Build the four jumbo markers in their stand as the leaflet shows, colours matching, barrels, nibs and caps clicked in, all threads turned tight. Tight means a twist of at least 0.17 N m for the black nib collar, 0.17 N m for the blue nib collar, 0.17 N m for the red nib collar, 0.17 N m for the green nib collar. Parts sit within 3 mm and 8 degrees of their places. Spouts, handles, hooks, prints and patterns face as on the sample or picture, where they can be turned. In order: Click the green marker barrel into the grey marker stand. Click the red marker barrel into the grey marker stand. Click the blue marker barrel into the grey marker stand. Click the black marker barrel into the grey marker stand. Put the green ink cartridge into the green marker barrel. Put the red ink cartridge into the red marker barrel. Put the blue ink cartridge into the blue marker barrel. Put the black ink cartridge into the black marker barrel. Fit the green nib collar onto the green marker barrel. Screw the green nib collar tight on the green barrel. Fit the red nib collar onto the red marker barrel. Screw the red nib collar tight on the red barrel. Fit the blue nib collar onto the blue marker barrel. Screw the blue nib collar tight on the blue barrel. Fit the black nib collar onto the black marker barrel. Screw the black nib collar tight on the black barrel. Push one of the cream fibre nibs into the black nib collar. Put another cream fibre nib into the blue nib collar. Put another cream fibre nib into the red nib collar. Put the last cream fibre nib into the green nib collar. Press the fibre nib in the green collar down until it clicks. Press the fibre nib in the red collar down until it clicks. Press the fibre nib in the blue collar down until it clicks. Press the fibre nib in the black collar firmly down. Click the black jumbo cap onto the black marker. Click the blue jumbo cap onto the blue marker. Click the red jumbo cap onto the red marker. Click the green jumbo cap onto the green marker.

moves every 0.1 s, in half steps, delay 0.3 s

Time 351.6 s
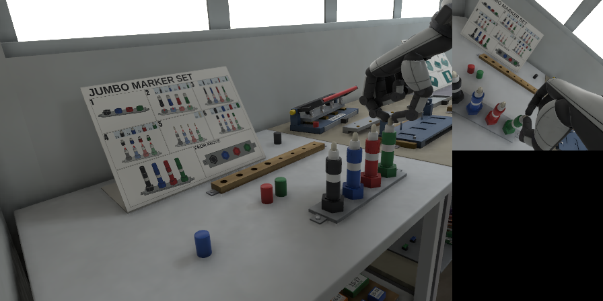C518 R585547412500600500443500582000t524552654i526578657m509564589r486560579l469560572e630465288

Rt500501500i500502500m500498509r500499505l501498505
Rt500501501m500497511r500498505l502496506
Rm500497507r500498509l500499505
Rm500499505l500500505
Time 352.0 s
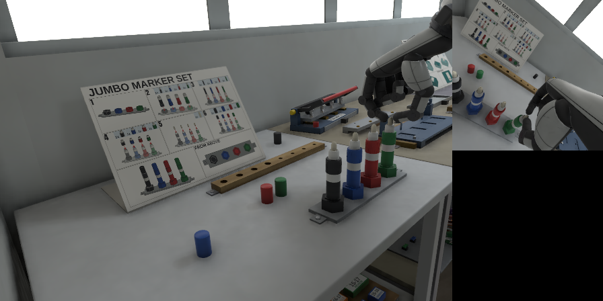C518 R585548412500600500443500582003t524549654i525583657m509564590r486560580l469559573e630465288

Rr500499506l500500504
Rm500501503
Rm499501503r500500502l501500502
R501498498l501500502
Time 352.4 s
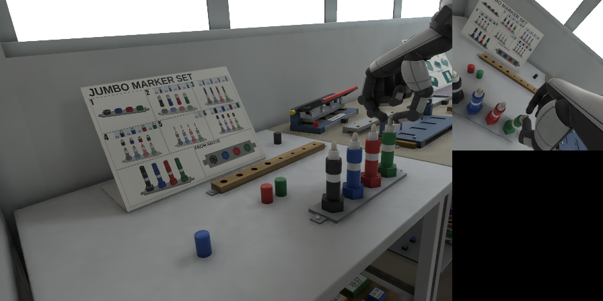C518 R585548412500600500443500582001t524550655i526583657m509560601r486557591l469557581e630465288

R501490498m500501502
R500478500l500499501
R502460501m500501501
R500450500
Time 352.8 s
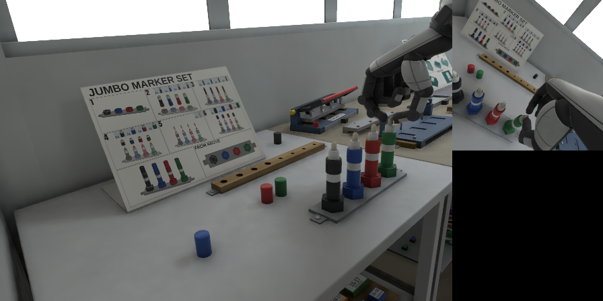C518 R585547411500600500443500582001t524550655i526584657m509561604r486557593l470556584e630465288

R500456500501500498500
R500470500
hold
R502496501
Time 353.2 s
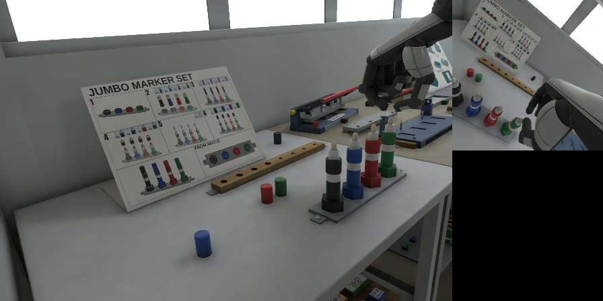C518 R585540411500600500443500582001t524550655i526584657m509562605r486557593l469555584e630465287

hold
hold
hold
Rt500495505i499506507m500500506
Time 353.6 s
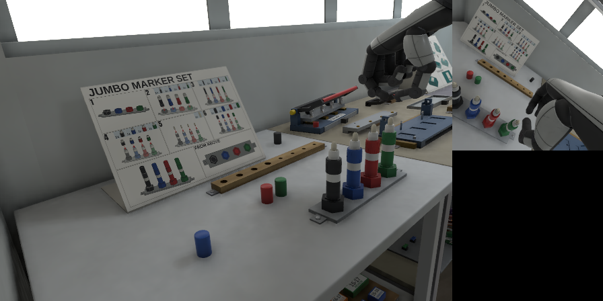C518 R585536412500600500443500582001t524550655i526584657m509562605r486557593l469555584e631465287

Rt500478517i498526519m499503527
Rt500460521i501547520m497532558
Rt498450513i504551509m498574561
Rt499461503i508534500m502577537
Rt498478498i508515498m503545510
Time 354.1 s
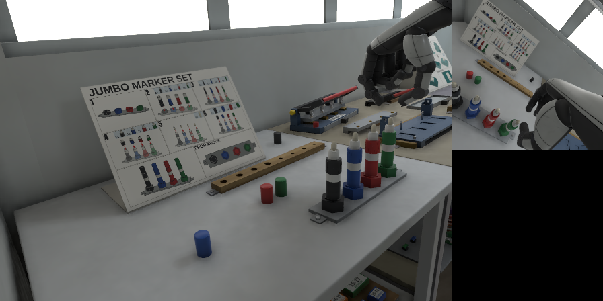C518 R585536412500600500443500582044t524526673i524614677m507568641r486557593l469555584e631465287

Rt499490498m502519500
hold
Rt502508501i497502499m497491500
Rt503513502i497501499m496484501
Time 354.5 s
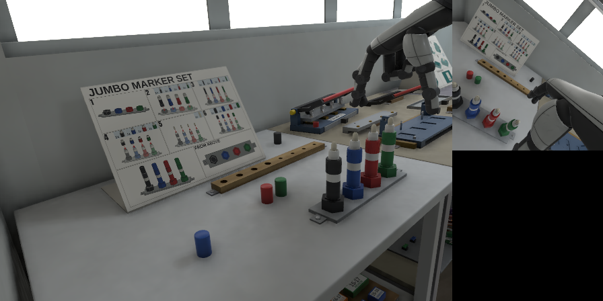C518 R585536412500600500443500582136t522486676i533648677m509644679r486557593l469555584e631465287

Rt504534504i499484504m497484501
Rt503534503i502484504m498489502
Rt503534501i502484503m499490502
Rt503529498i500484502m500489502
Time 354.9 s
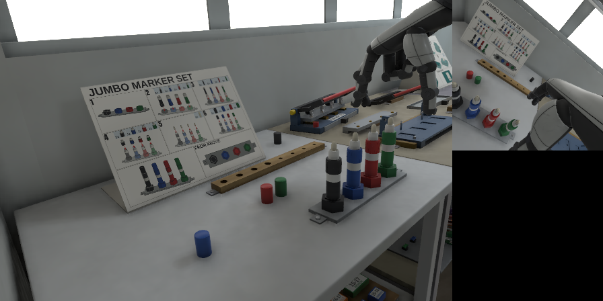C518 R585536412500600500443500582111t525503678i531639680m505632679r486557593l469555584e631465287

Ri499484501m500488500
Rt502511498i499488500m500488500
Ri499490500m500488500
Ri499490499m501489500
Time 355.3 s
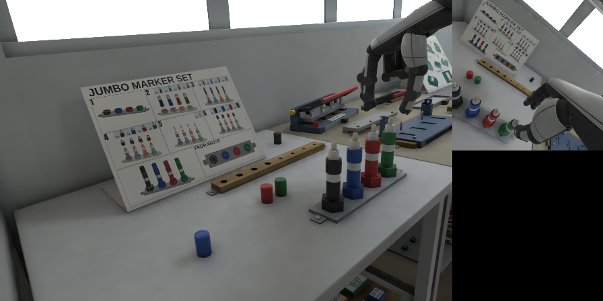C518 R585536412500600500443500582050t529543678i532613684m504617681r486557593l469555584e631465287

Rm501488499
Rm501488499
Ri500495499m500488498
Rt491501499i503483496m504494497
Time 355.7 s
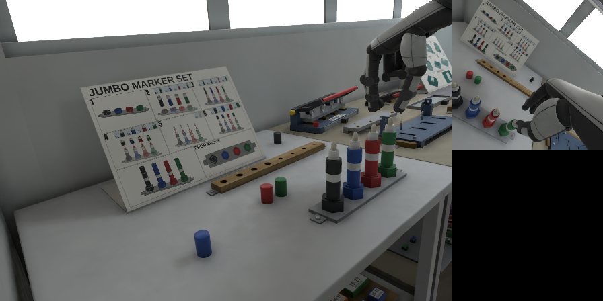C518 R585536412500600500443500582031t530548677i531599683m505602681r486557593l469555584e631465287

R503492500500496500500t491504499i503482495m504492498
R503484500500494500500m502489499
R504482501500494500500t499503500m500490500
R504484501500494500500t500503500i500499500
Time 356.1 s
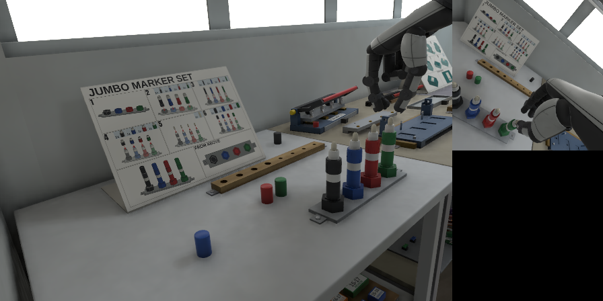C518 R586535412500600500442500582016t523549677i533583679m509590678r486557593l469555584e631465287

R504492501500496500500t501504499i500497500m500499499
R503502500t500501500i500500501m500499500
R500506500t500503499i500499499m500498499
R500506500t501509497i499496498m500494498r500501496l501501497
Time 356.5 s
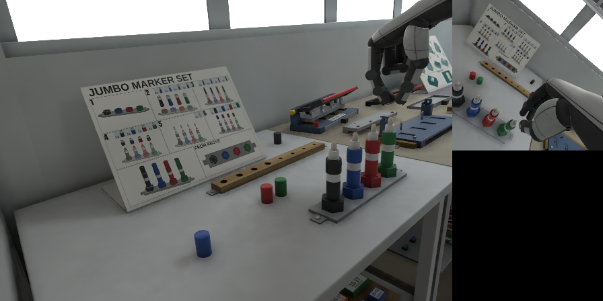C518 R586532412500600500439500579004t522554676i534579678m509580678r486557593l469555584e630465287

R500508500t500499500i500501500m500500501r500500501l501500500
R501508498m500502501
Rt499495502
hold
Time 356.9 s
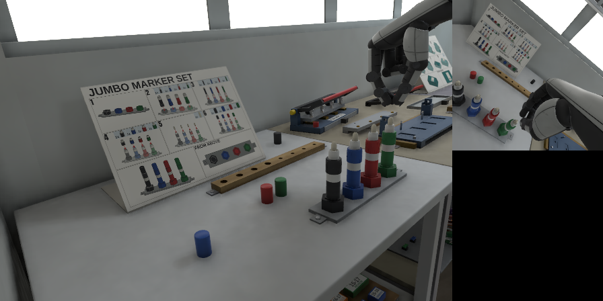C518 R586534412500600500439500579000t522559674i533576677m509576676r486558591l470556583e630465288

R502498501
hold
R500500500t500502500i500498500m500498500
R500506500t500505500i500496500m500496500
R500514500t500505500i500495500m500496500
R501516498t500501500i500499500m501500500
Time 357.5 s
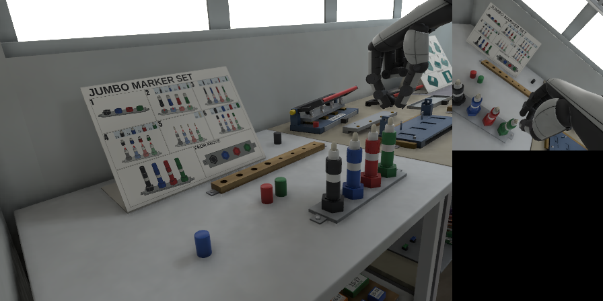C518 R586535412500600500439500579004t521554677i533579678m509579678r486557594l470555584e630465288

R500516497t500506498i499497499m500497499r499500498l500500499
R500516500t501512496i499495498m499494498r500500496l500500496
R500518500t502517494i498492497m499492496r500500496l501500496
R501520498t501509497i499496498m500496498r500500496l501501496
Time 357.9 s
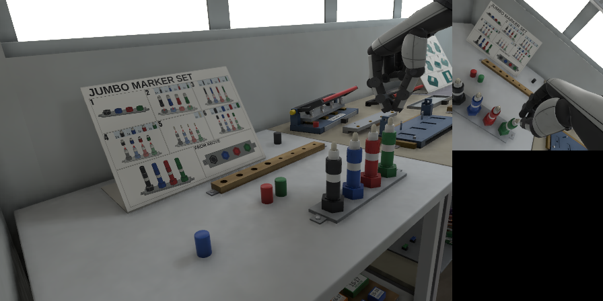C518 R586538412500600500439500579000t521558677i533575678m509576678r486557594l470555584e630465288

R501520498t501500500i500499500m501500500r500500496l501501496
R503520500t500504499i500500501m500497499r500500496
R504526498t501511496i499497499m499494497r500501496l500501497
R504532498t502514495i499496498m499492496r500501496l500501497
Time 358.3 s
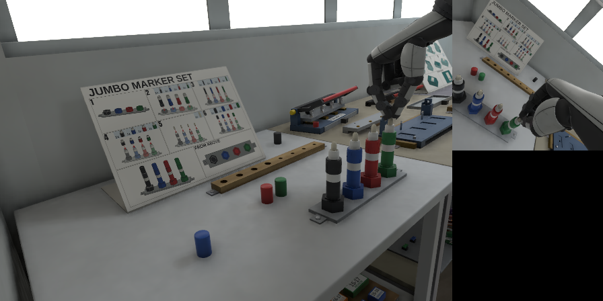C518 R586541412500600500439500579000t522563675i532571676m509574677r486557589l470556580e630465288

R502538497r499501496l500501497
R502538497r499501497l500501497
R502540497r499502498
hold
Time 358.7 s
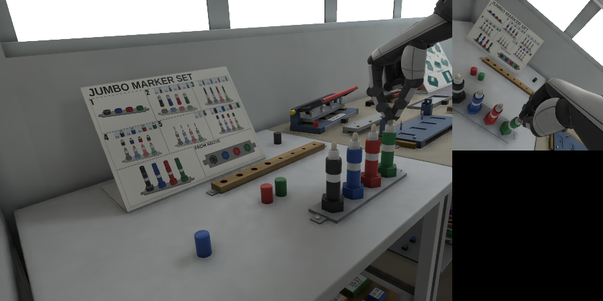C518 R586542412499600502439498579000t521563675i533570676m509574677r486558583l470558575e630465288

Rr500502499l500501499
R504540498497498498500
Rr500502499
hold
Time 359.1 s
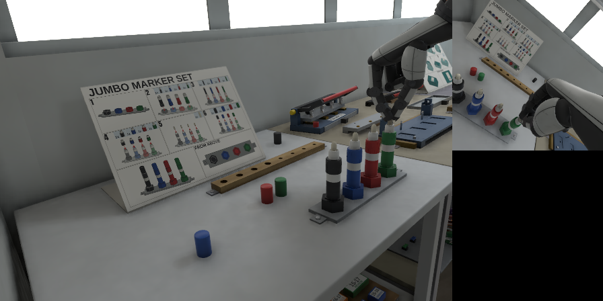C518 R586542412499600502439498579000t520563675i533570676m509574677r486559581l469559573e630465288

R502538497
R502528497t502508497i499499500m499495498r500499502l501499502
R502514497t501499500i500504501m500500499r500498506l502497508
R501494498t501492502i501508502m500504501r500499508l501498506
R501472498t501491502i501508502m500504501r500499505l501498508
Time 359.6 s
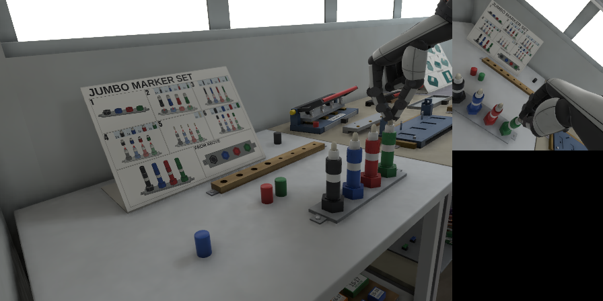C518 R586542412499600502439498579000t521563675i533571676m509574677r486561580l469559572e630465288

R490454493i501507502r500500503l500499506
R476448482i500502500r500500503l500498504
R454470465t500499500l500500502
R438496453i500499500r500500503
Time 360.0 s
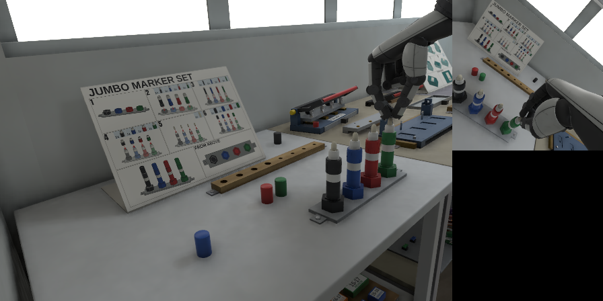C518 R586538411500600501438500579002t522555677i533579678m509578678r486559588l470556581e630466287

R447510460r500499502
R468514476
R487508490r500499501
Rr500499501
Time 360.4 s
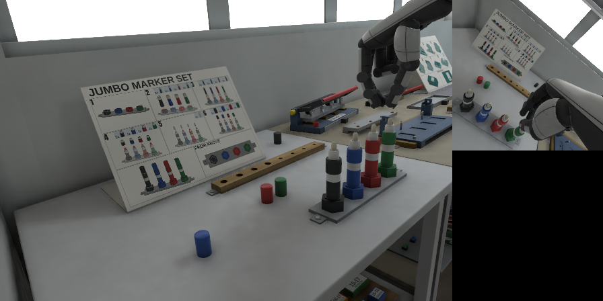C518 R575533403501600501438500579004t522554677i534580678m509579678r486559592l469555585e636467283

Rr500499501
hold
R500502500t500502500i500497500m500497500
R501508498t500505500i500494500m500495500
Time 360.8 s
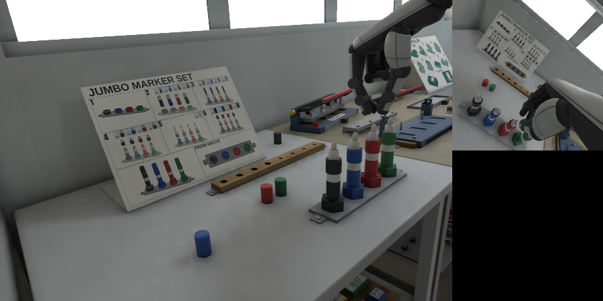C518 R572534401500600501438500579004t522554677i534579678m509579678r486558593l470556585e636467283

R501514498t500505500
R503516500t500502499i500498499m500498499
R503516500t500507498i499496498m500496498r500500499l501500498
R501518498t501513496i498493498m500493497r500500496l501500496
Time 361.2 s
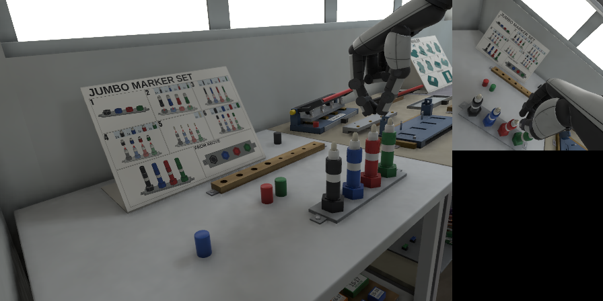C518 R572536401500600500438500579000t522557677i534575679m509575678r486557593l470556585e636467283

R500518500t501514496i498492498m500493497r500500496l501501496
R502518501t500505498i499497499m500497499r500500496l501501496
R503520500t500501500i500499500m499500500r500500496l501501496
R501522498t500502499i500501500m499499499r499501496l500501497
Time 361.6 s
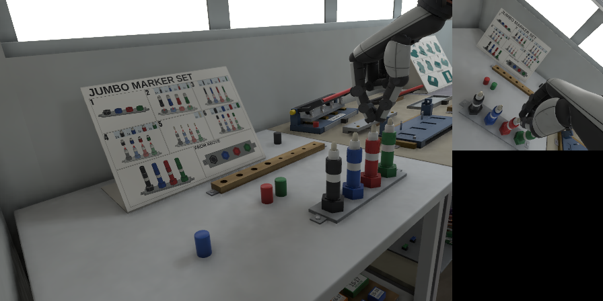C518 R572539401500600500438500579000t522560676i533573678m509572677r486557591l470556582e636467283

R502528497t501510497i499497499m499495498
R502532497t502516494i499494497m500492496r499501498l500501498
R504536498r500501497l500501497
R502540497r500501497l500501497
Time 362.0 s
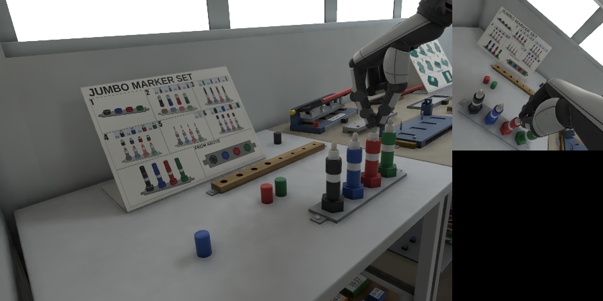C518 R572541401499600501438499579000t521560676i533571677m508573678r486558586l470557577e636467283

R504540495r500501497l500501497
hold
Rr500502498
R502540497
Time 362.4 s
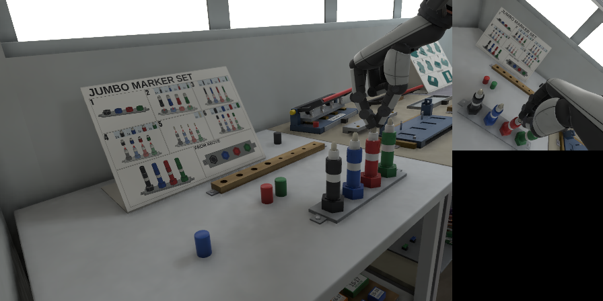C518 R572542401499600502438498579000t521562675i534570677m509573678r486559582l469559574e636467283

hold
R502538497i498495498r499501499
R502528497t502510497i499498499m499495497r500500502l501499502
R502514497t501500500i500504501m499501499r500498506l500500504
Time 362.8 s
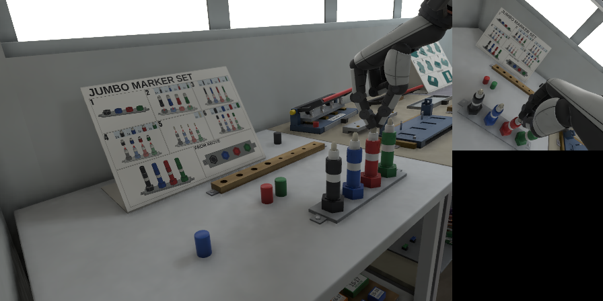C518 R572542401499600502438498579000t520562675i534570677m509573678r486560580l469559573e636467283

R502494497t501493501i501508501m500505500r500497511l501498506
R501472496t501492501i501508501m500505500r500498506l501497509
R490454493t500493501i500507501r500500503
R478448483i499502501r500500503l501498504
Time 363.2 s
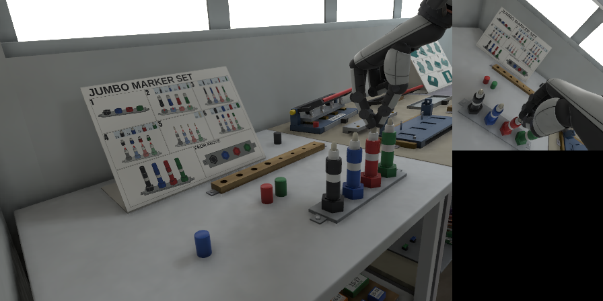C518 R573541401499600501438499579000t521561675i534572677m509575677r486559585l469559576e636467283

R455470466l500500502
R439494454r500500503
R449510461r500500502
R470514477
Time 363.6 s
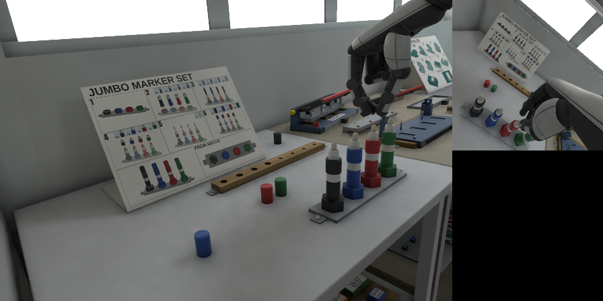C518 R569533398500600501439499579004t521554676i534580678m509579677r486557591l470555584e640468282

R487510490l501500500
R497504498
hold
hold
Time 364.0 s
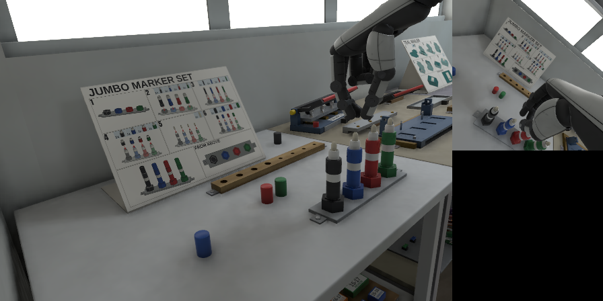C518 R560534391501600501438500579004t521554676i533579679m509579677r486557594l469556585e643468283

R500508500t500504500i500494499m500496500
R501514498
R501516498t500504500m500496500
R500516500t500501500i500499500m501500500
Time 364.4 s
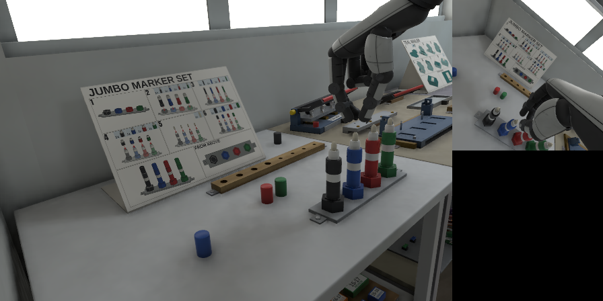C518 R559535391500600501438499579004t521554676i533579678m509579677r486557594l470556585e643468284

R500518500t500506498i500497499m500498499r500500498l500500498
R502518501t501512496i499494498m499495498r500500496l500500496
R503518500t502516494i498492497m499493496r500500496l501500496
R501520498t501508498i499496499m500497499r500500496l502501496
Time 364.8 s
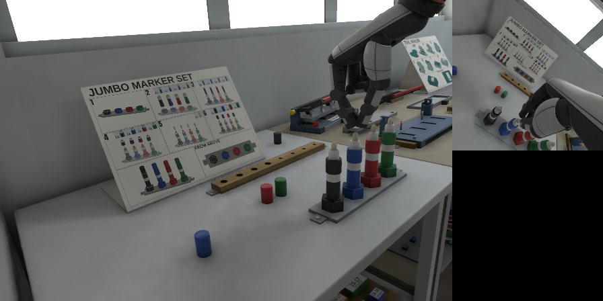C518 R559538390500600500438500579000t522558676i533574678m509575677r486557594l470556585e643468284

R501520498t500503499i500499500m500498499r500500496l501501496
R504528498t501510497i499497499m500495498r500501496
R504532498t502513495i498495498m499493497r500501496l500500497
R504536498r500501496l500501497
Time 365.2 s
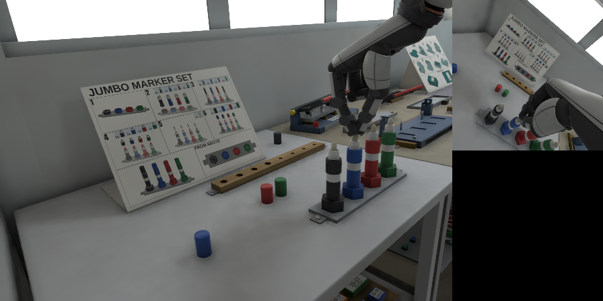C518 R559541391500600501438499579000t521562675i533571677m509574677r486557589l471556580e643468284

R504538498r499501496l500501497
R504540498r499501497l500501497
hold
Rm500493497r500502498l500501498
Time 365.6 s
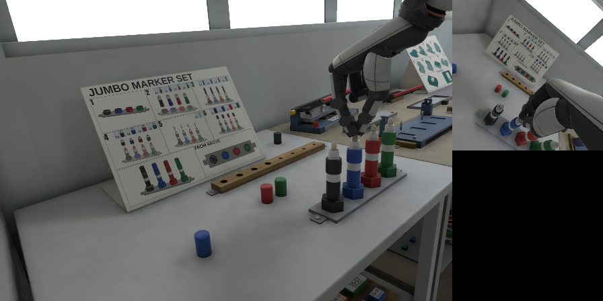C518 R559542391498600502438498579000t520563675i533570677m508574677r486558583l470558575e643468283

hold
hold
R505526496t503510496i499497498m500494497r499501501l500500501
R505512496t502503499i500502500m500499499r500499502l501498505
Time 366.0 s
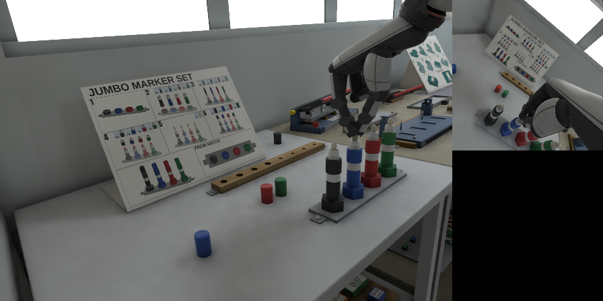C518 R559542391498600502438497579000t520563675i533570677m508574677r486560580l469559572e643468283

R502492497t501494501i501507501m500504500r500498507l501497510
R500470497t501491502i501508502m500505501r500497512l501498506
R489452492i501506501
R474450481t500496501r500499506l500500502
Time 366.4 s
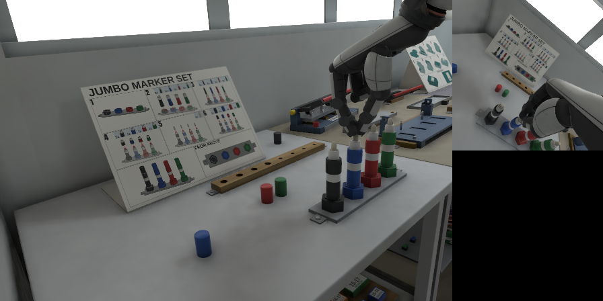C518 R559541390499600501438499579000t521562675i533572677m508575677r486560582l469557575e643468283

R454474465r500500502
R439496454l501500502
R451510463l501500502
R471514478499500502500
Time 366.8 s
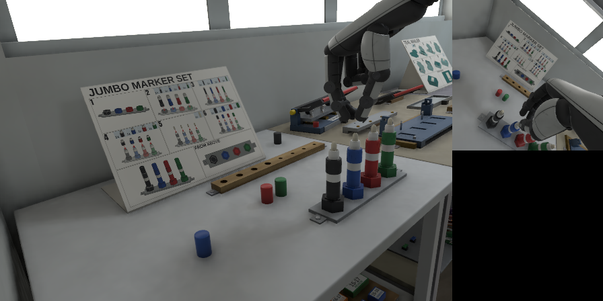C518 R553532386500600501438499579004t521554676i534580678m508579678r486557594l469556582e646468285

R489510492i500499500l500499502
hold
hold
hold
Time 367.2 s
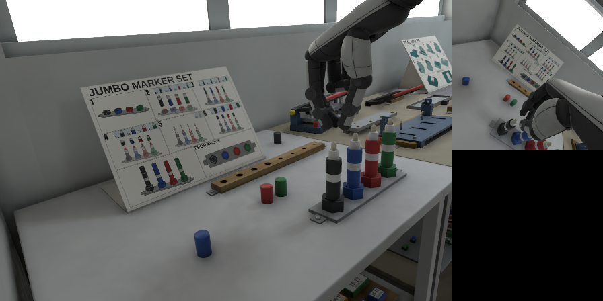C518 R545535380500600501439500579004t521554676i534579678m508579678r486557594l470556584e648467289

R503506500t500505500i500495500m500495500
R503514500
R503518500t500505500i500495500
R502518501t500503499i499498499m500499499
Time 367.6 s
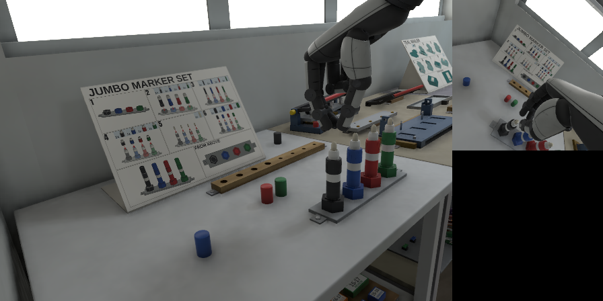C518 R545535380500600500438499579001t521555677i534578678m508578678r486557594l469555585e648468289

R502516501t501508497i499496498m500496498r500501497l501501497
R501518498t501514495i498493498m500493497r500500496l501501496
R501518498t501507498i499496499m500496499r500500496l502501496
R502518501t500501500i499499500m500499500r500500496l501501496
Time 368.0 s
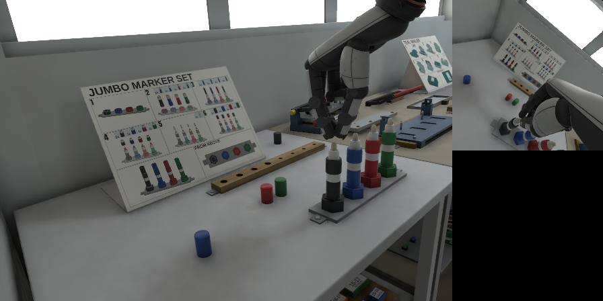C518 R546539380500600500438500579000t522560676i534573678m509574677r486557593l469555584e647467289

R503522500i500501500r500500496l500501497
R504526498t500504499i500499500m500498499r500501497l500501498
R504532498
R504536498r500501500l500500501
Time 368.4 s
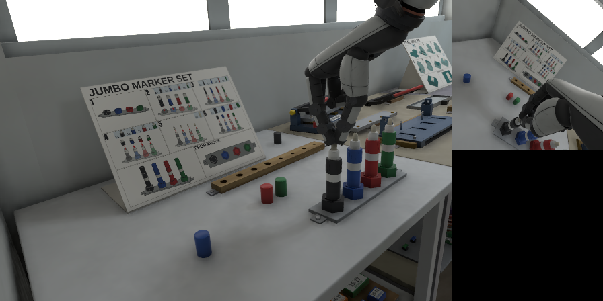C518 R545541380499600501438499579000t521560676i533571677m509573678r486557588l470557579e647467289

R505538496
R507540498
R506540499
hold
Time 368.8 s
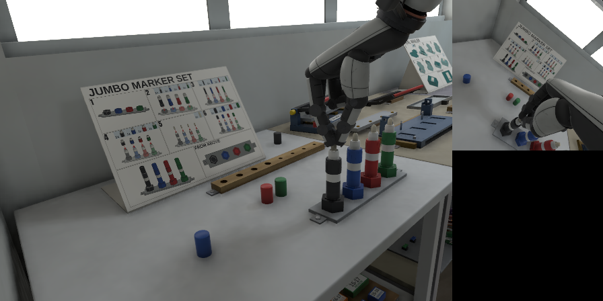C518 R545542380498600502438497579000t520560676i533570677m509573678r486558586l469557578e648467289

hold
R504522498
R504504498
R504492498
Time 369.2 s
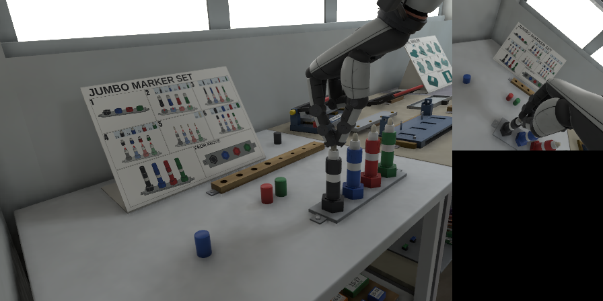C518 R545542380497600502438497579000t520560676i533570677m509573678r486558587l469557579e648468288

R503482500m500497499r499500501
R503482500
Rr500500501l501499501
Rt500505498
